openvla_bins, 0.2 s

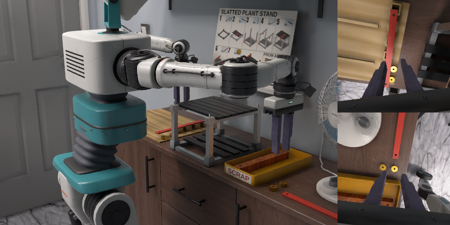R 350 110 1395, 1 96 27, -81 17 -56, 36. L 57 -27 1952, 2 96 27, 81 15 -57, 35. Base. Camera 642, -2 -96 -27

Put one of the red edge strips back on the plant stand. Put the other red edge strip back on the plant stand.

146 154 109 129 128 127 71 118 140 132 129 161 137 69 128 128 128
